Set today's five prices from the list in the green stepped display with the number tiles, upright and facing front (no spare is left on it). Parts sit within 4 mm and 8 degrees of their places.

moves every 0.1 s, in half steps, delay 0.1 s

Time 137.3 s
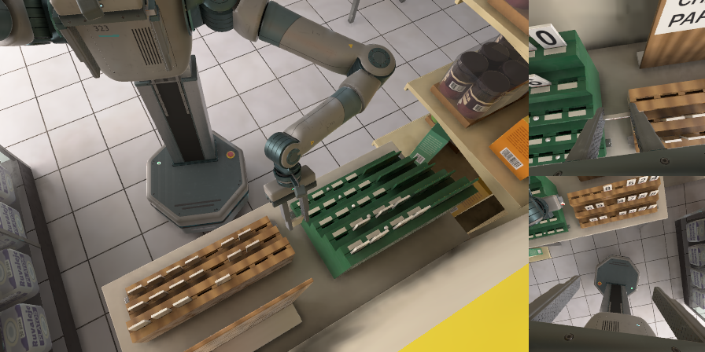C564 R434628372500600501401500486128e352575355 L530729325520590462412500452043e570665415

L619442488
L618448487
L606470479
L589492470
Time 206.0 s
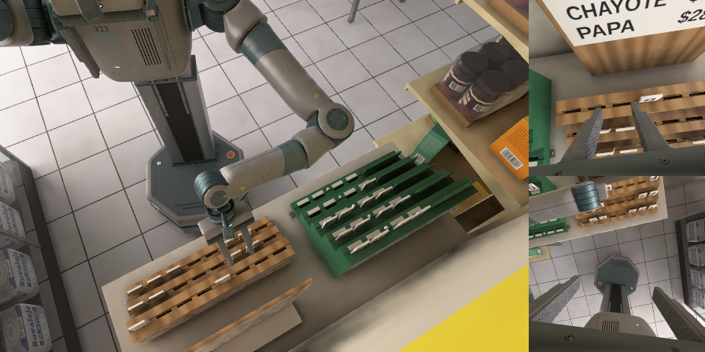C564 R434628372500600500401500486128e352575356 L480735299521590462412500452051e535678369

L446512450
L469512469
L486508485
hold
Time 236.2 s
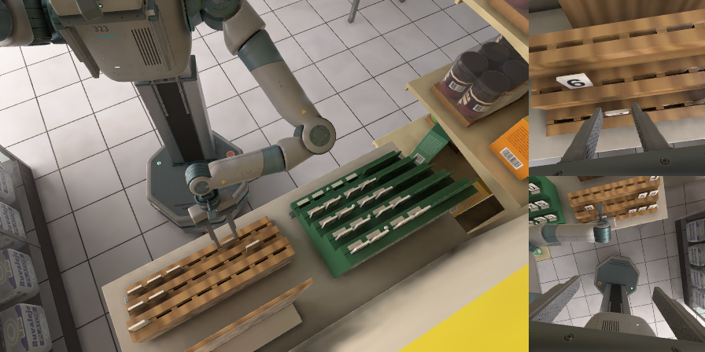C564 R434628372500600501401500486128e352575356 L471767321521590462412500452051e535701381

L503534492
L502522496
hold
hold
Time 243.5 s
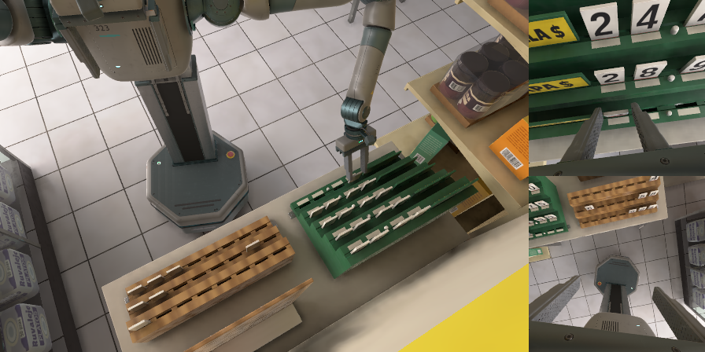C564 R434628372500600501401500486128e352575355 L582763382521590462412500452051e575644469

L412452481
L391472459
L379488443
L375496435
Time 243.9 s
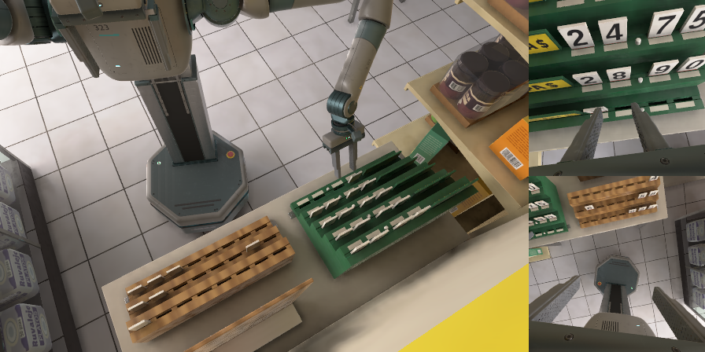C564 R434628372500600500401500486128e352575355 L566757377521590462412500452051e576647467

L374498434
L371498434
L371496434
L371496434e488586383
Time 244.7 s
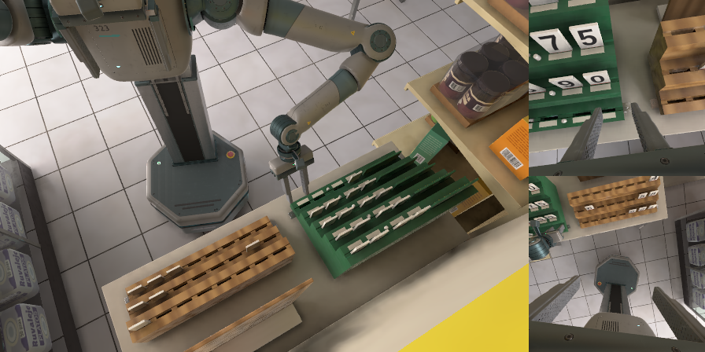C564 R434628372500600500401500486128e352575355 L524758354521590462412500452051e573674431

L371498434
L371498434
L371496434e421564366
L371496434e412556369
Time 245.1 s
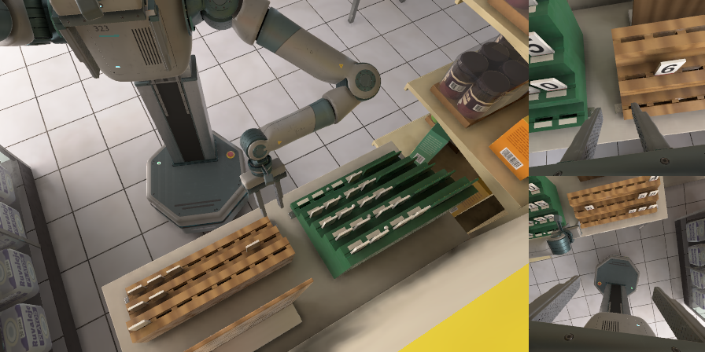C564 R434628372500600500401500486128e352575355 L502758342521590462412500452051e562687408

L371496434e403550374
L371498434e397546382
L371498434e393540389
L371498434e388534396
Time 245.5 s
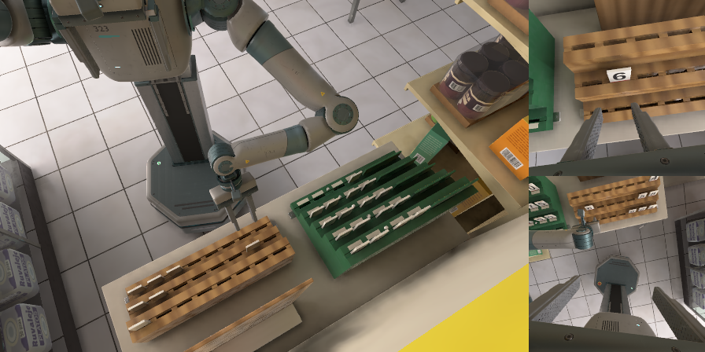C564 R434628372500600500401500486128e352575356 L478758329521590462412500452051e545695388

L373498435e384528403
L373498435e382520410
L373498435
L371496434
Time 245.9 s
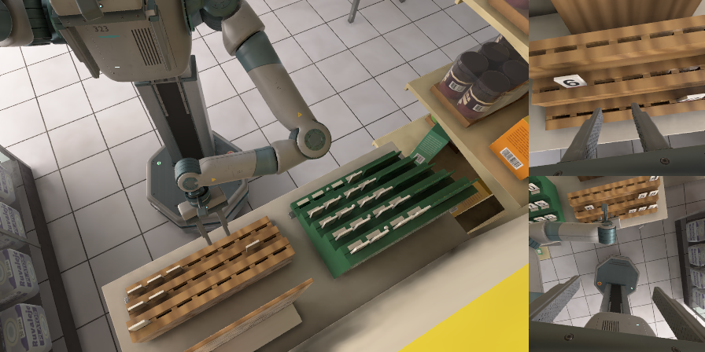C564 R434628372500600500401500486128e352575356 L460758319521590462412500452051e526699372

L371496434
L371498434e371502436
L373498432e371496442
L373498432e369490449
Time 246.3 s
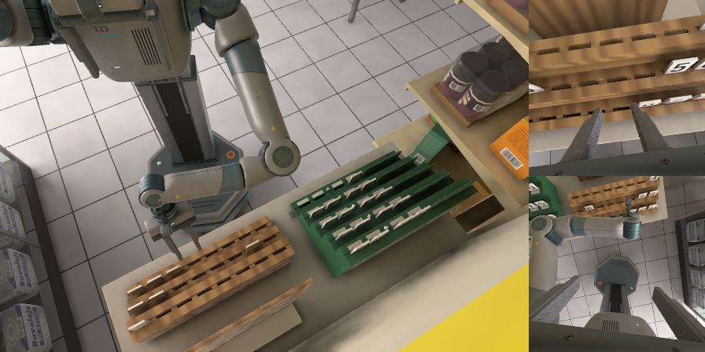C564 R434628372500600500401500486128e352575356 L439758307521590462412500452051e504700361

L380502434e373490459
L394508437e382492470
L417516446e405494479
L444520457
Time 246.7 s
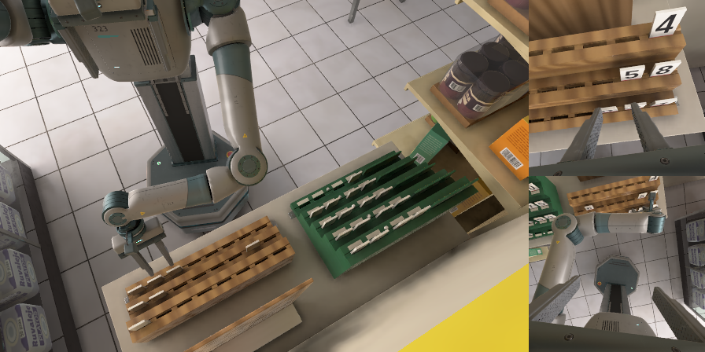C564 R433628372500600500401500486128e352575356 L420760296521590463412501452051e484698355

L471518472
L489510485
hold
hold
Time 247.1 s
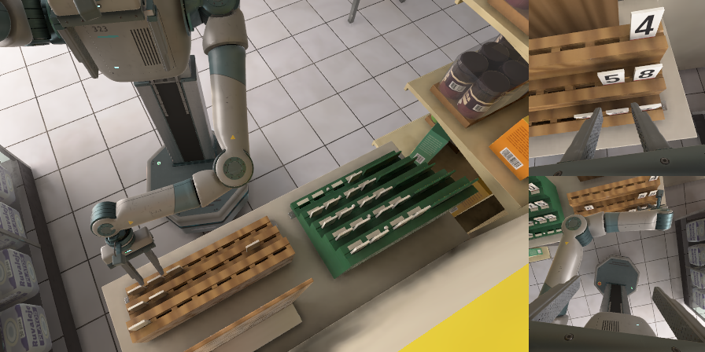C564 R433628372500600501401500486128e352575356 L416762292521590462412500452051e479698354

hold
hold
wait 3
L503498503
hold
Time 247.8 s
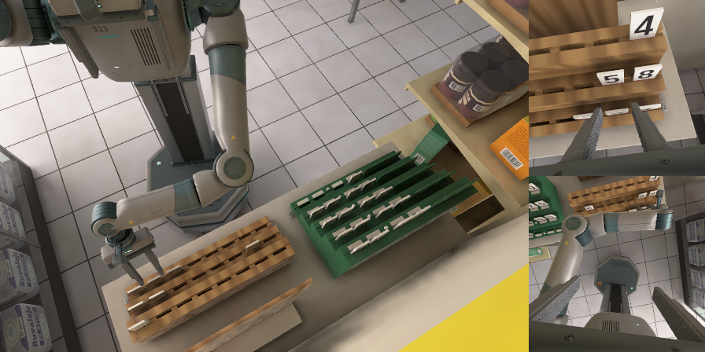C564 R433628372500600501401500486128e352575356 L416762292521590462412500452051e479698355

hold
hold
L501516499
L503534494
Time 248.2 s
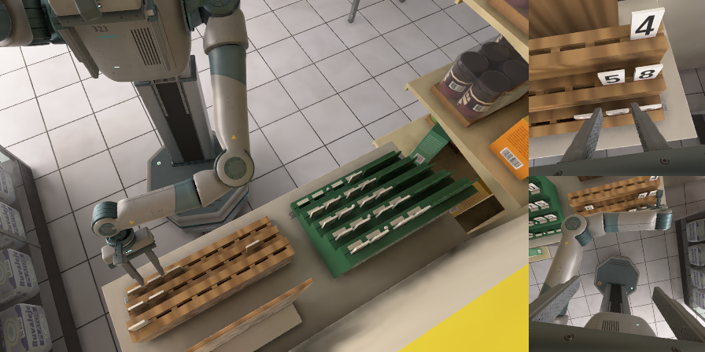C564 R433628372500600501401500486128e352575356 L417763292521590462412500452051e479699355

L506546492
L505546490
L505534493
L503522497
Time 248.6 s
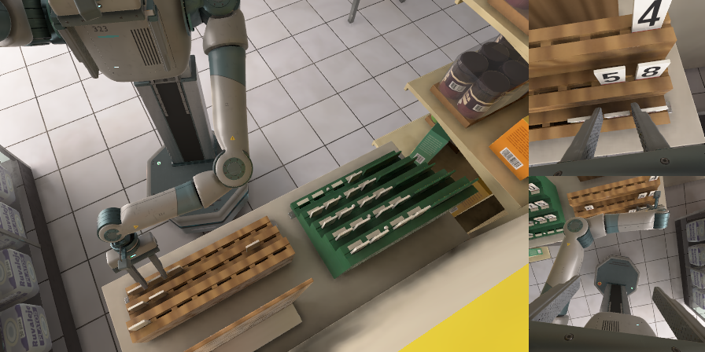C564 R433628372500600501401500486128e352575356 L417770291521590462412500452051e478702356

L503510500
hold
hold
L501498501500500500484
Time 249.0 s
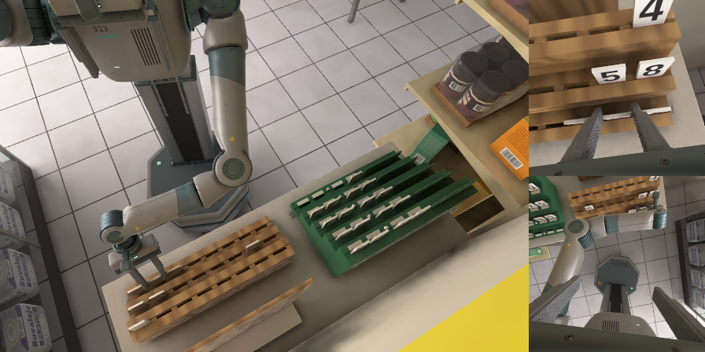C564 R433628372500600501401500486128e352575356 L418772290521590462412500452051e478703357

hold
hold
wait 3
L499496501500500500490
L499490501500500500490
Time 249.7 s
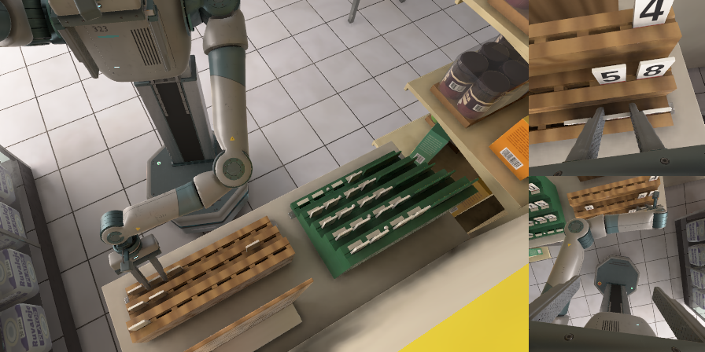C564 R433628372500600501401500486128e352575356 L418772290521590462412500452043e478703357

L500482503
L500470503
L501458504
L498442513e509472486
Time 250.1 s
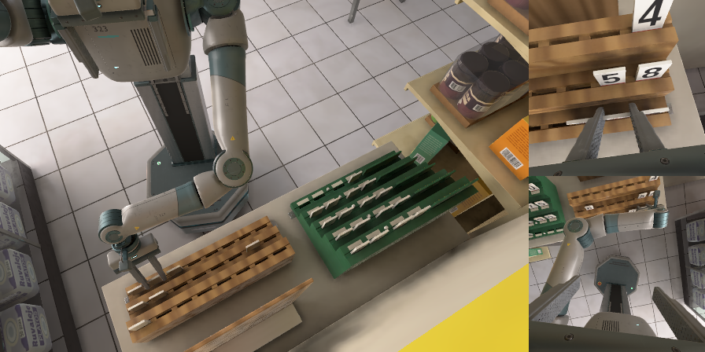C564 R433628372500600501401500486128e352575356 L418768290521590462412500452043e479701356

L502428526
L516426547
L540436564
L572456572
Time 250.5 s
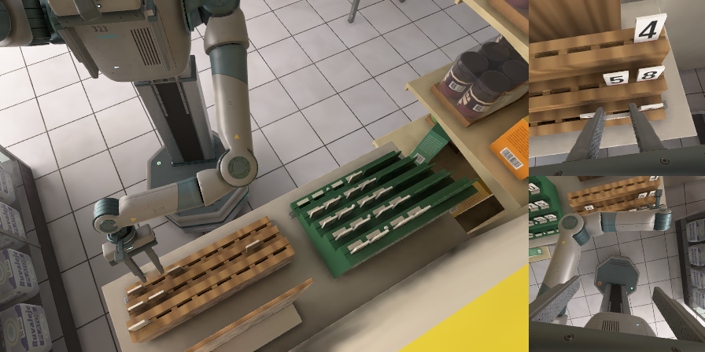C564 R433628372500600501401500486128e352575356 L420757296520590461412499452043e485697355

L600476574e609504527
L619490573e623504536
L627498573e628502545
L629500572
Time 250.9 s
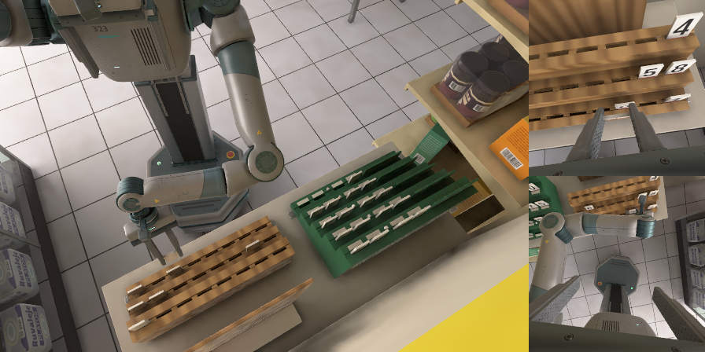C564 R434628372500600501401500486128e352575356 L437754308520590461412499452043e504698360

L629500572
L627500571
L627500571e620490574
L626500572e620482580
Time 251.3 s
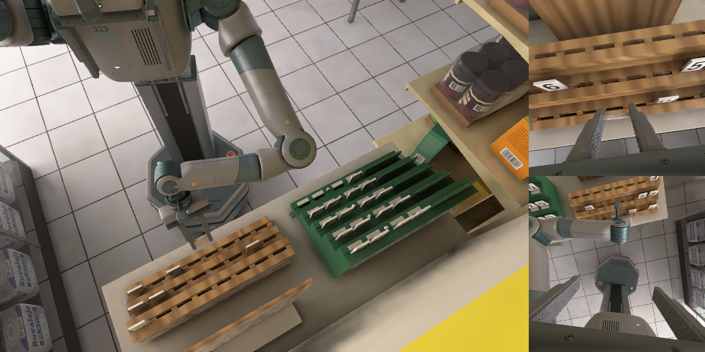C564 R434628372500600501401500486128e352575356 L459754320520590461412499452043e525698372

L626500572e617476586
L626500572e613472594
L624498570e610468602
L624498570e606462609
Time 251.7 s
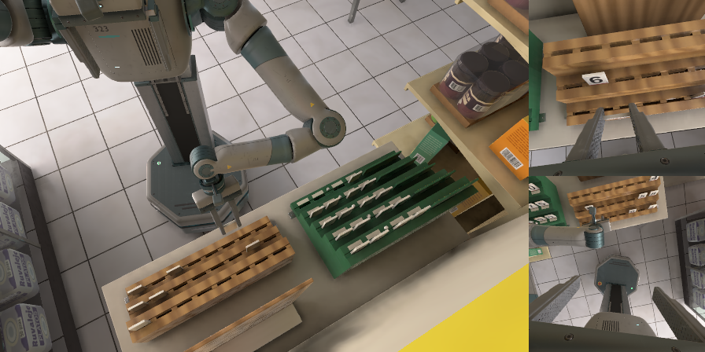C564 R434628372500600501401500486128e352575355 L480754332520590462412499452043e545694387

L622498570e600456615
L622498570e597448623
L622498570e587442627
L624498570e579436634
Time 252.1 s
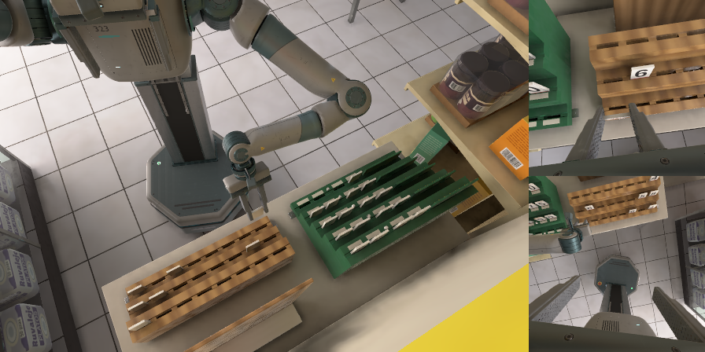C564 R434628372500600501401500486128e352575355 L501754343520590462412499452043e562686408

L624498570e569432637
L624498570e559424638
L623498572e549416637
L622496570
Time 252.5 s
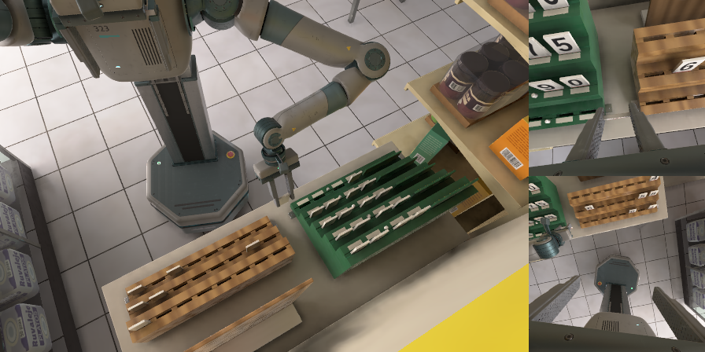C564 R434628372500600501401500486128e352575355 L522754355520590462412500452043e573673431

L622498570
L623496569
L624498570
L624498570
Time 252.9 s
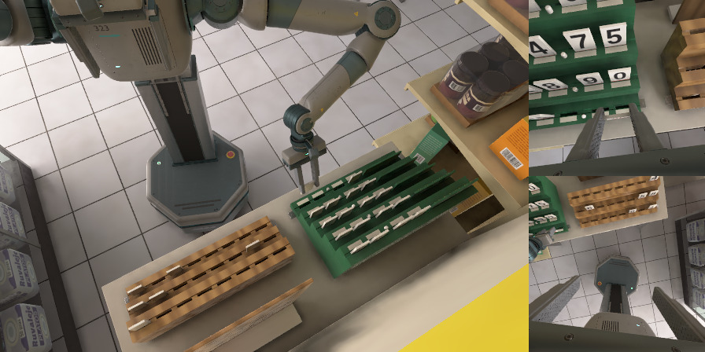C564 R434628372500600501401500486128e352575355 L543754366520590462412500452043e577658453

L623500566
L615512549
L603526530
L576538509
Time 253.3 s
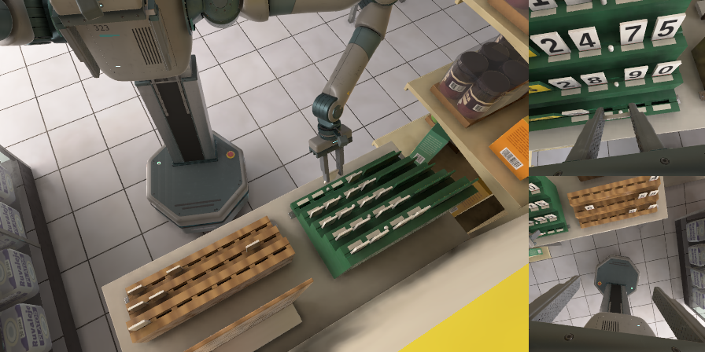C564 R434628372500600500401500486128e352575355 L563756375520590462412499452043e576648465

L548544494
L523540490
L512534492
L503522497
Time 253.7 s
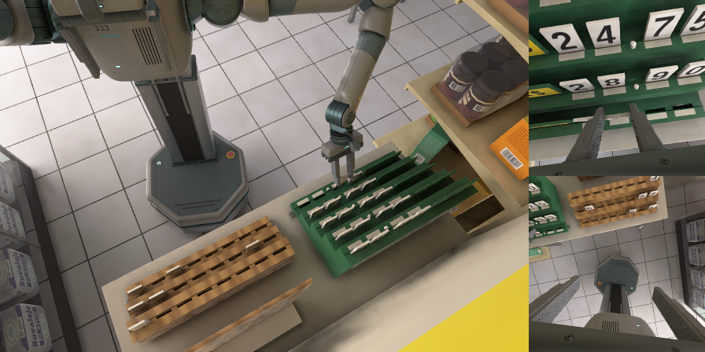C564 R434628371500600501401500486128e352575355 L570764374520590462412500452043e576650463

L500516500
hold
hold
hold
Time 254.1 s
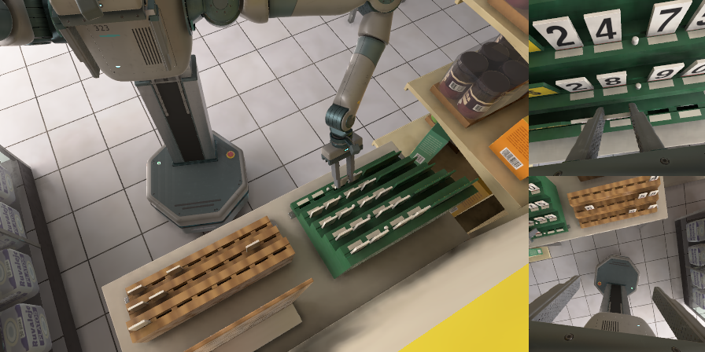C564 R434628372500600500401500486128e352575355 L570766373521590462412500452043e576651462

hold
hold
hold
L496496501
hold
L496496501
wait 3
L499502501
L499508501
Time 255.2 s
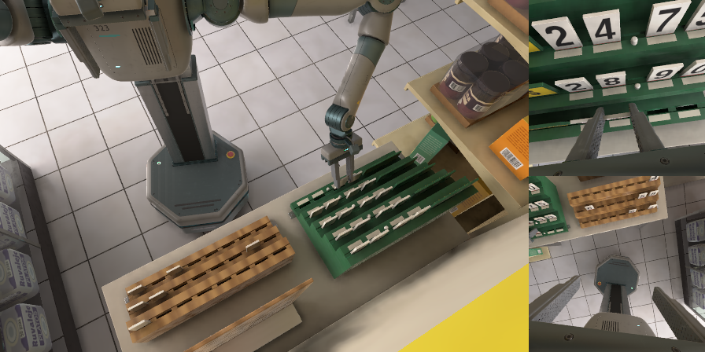C564 R434628372500600501401500486128e352575355 L570766373521590462412500452043e576652462

L499512501
L497514500
L497516500
L496518501
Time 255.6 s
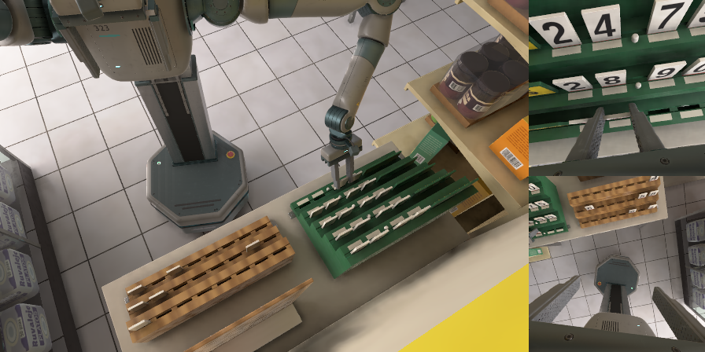C564 R434628372500600500401500486128e352575355 L570768373521590462412500452043e577653461

L497518503
L499514501
L499508501
hold
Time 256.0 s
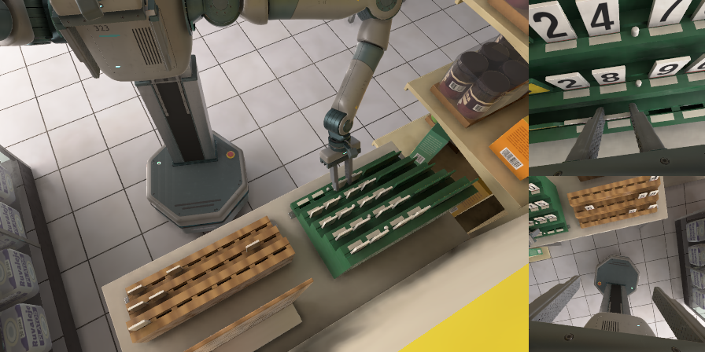C564 R434628372500600501401500486128e352575355 L570771373521590462412500452043e577655459

hold
hold
L497498503499500499510
L497498503500500500508
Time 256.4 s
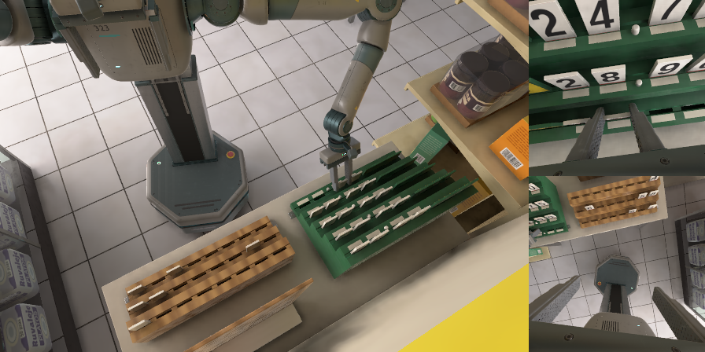C564 R434628372500600500401500486128e352575355 L570772373521590462412500452053e577655459

L497496503
L497486506500500500500
L495472507
L490448512
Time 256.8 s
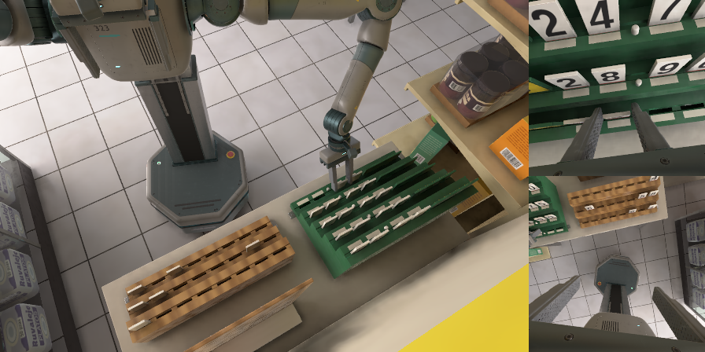C564 R434628372500600501401500486128e352575355 L570770374521590462412500452051e577654460

L478428515
L456426505
L431436487
L407456463
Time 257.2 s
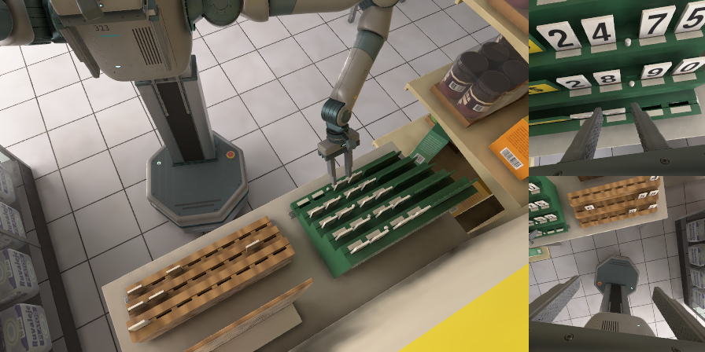C564 R434628372500600500401500486128e352575355 L564759374521590462412500452051e576649464

L391472443
L383482428
L380486426e497578397
L381488424
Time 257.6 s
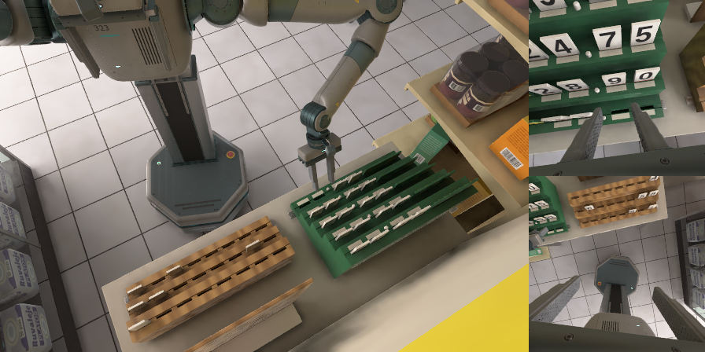C564 R434628371500600501401500486128e352575355 L546756363521590462412500452051e577660452

L380486426
L379488424
L379488424
L380488423
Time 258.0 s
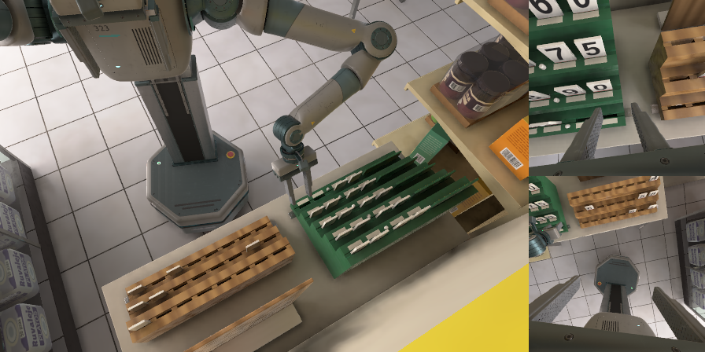C564 R434628372500600500401500486128e352575355 L526754350521590462412500452051e573673431

L381488424e445562363
L380488426e436556363
L380488426e428550365
L379486424e418548369
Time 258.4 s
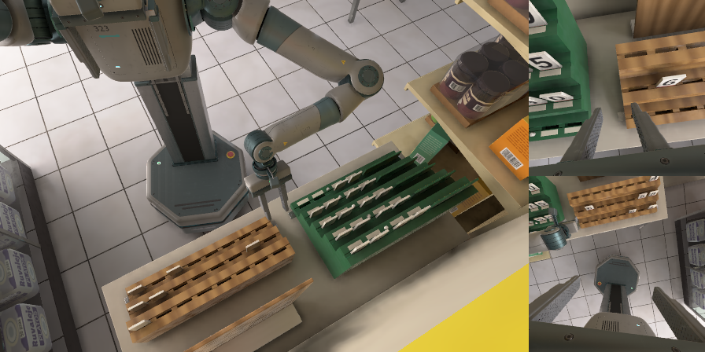C564 R434628372500600500401500486128e352575355 L506753337521590462412500452051e563683408

L379486424e412540375
L379488424e406534380
L380488426e401528387
L380488426e400522394
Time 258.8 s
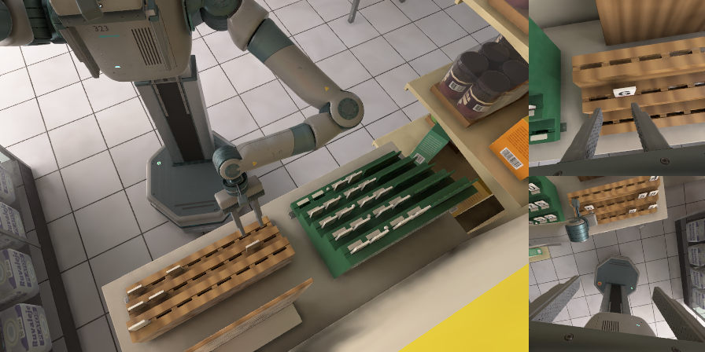C564 R434628372500600500401500486128e352575355 L486751324521590462412500452051e548689387

L380486426e394518399
L380486426e388512405
L379488424e386508412
L379488424e382504419
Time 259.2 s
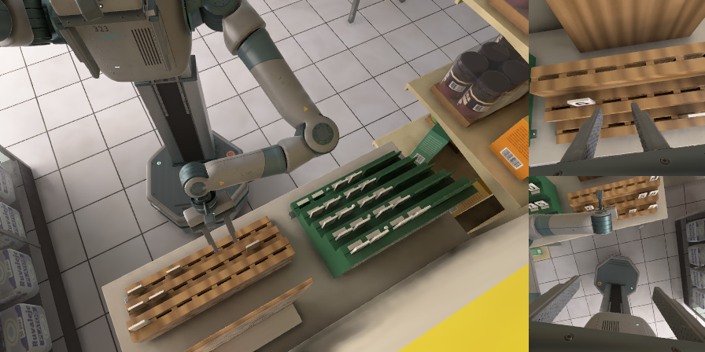C564 R434628372500600500401500486128e352575356 L466749311521590462412500452051e529692371

L379488424e380500426
L380488426e378496433
L380486426e375492438
L380488426e376488445
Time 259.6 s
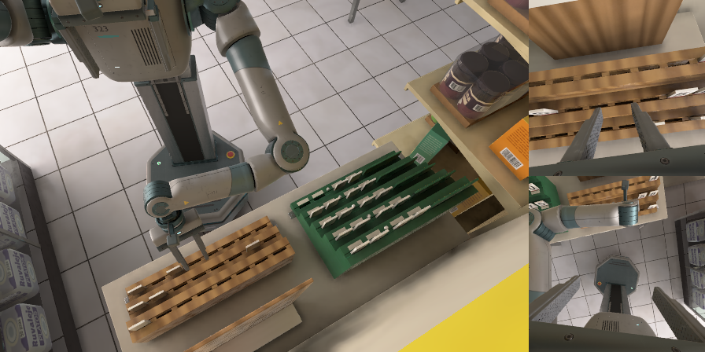C564 R434628372500600500401500486128e352575356 L446748298521590463412500452051e509691359

L383490426e373486451
L394496429e379484459
L409504434
L436512445
